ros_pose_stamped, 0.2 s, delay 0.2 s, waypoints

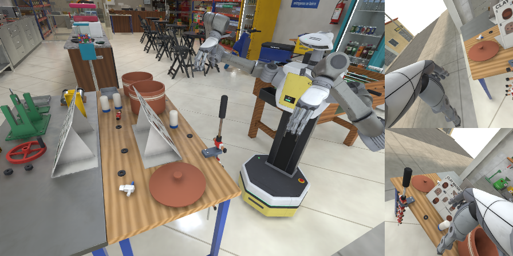R 565 -391 1191, 0 0 -100, 100 0 0, 104, tips 9 -10 133, 25 112 135, 7 113 135, -11 113 131. L 657 150 1110, 0 0 -100, -100 0 0, 104, tips 9 10 133, 25 -112 135, 7 -113 135, -11 -113 131. Base. Camera 1395 295 1481, -61 -57 -54, -70 71 4
right_pose: {position: {x: 0.5652, y: -0.3907, z: 1.1905}, orientation: {x: -0.707, y: -0.707, z: 0.000, w: 0.001}}
right_gripper: {position: 0.1037}
right_thumb: {thumb_x: 0.0088, thumb_y: -0.0099, thumb_z: 0.1331}
right_index: {index_x: 0.0249, index_y: 0.1122, index_z: 0.1349}
right_middle: {middle_x: 0.0065, middle_y: 0.1127, middle_z: 0.1354}
right_ring: {ring_x: -0.0114, ring_y: 0.1131, ring_z: 0.1314}
left_pose: {position: {x: 0.6574, y: 0.1502, z: 1.1099}, orientation: {x: 0.707, y: -0.707, z: -0.001, w: 0.000}}
left_gripper: {position: 0.1037}
left_thumb: {thumb_x: 0.0088, thumb_y: 0.0099, thumb_z: 0.1331}
left_index: {index_x: 0.0249, index_y: -0.1125, index_z: 0.1348}
left_middle: {middle_x: 0.0065, middle_y: -0.1126, middle_z: 0.1353}
left_ring: {ring_x: -0.0114, ring_y: -0.1133, ring_z: 0.1313}
base: {forward: 0.0000, left: 0.0000, turn_left: 0.000}

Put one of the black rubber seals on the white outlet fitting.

right_pose: {position: {x: 0.5650, y: -0.3906, z: 1.1906}, orientation: {x: -0.707, y: -0.707, z: 0.000, w: 0.001}}
right_gripper: {position: 0.0850}
right_index: {index_x: 0.0187, index_y: 0.1123, index_z: 0.1349}
right_middle: {middle_x: 0.0055, middle_y: 0.0580, middle_z: 0.1123}
right_ring: {ring_x: -0.0124, ring_y: 0.0671, ring_z: 0.1223}
left_pose: {position: {x: 0.6578, y: 0.1493, z: 1.1098}, orientation: {x: 0.707, y: -0.707, z: -0.001, w: 0.000}}
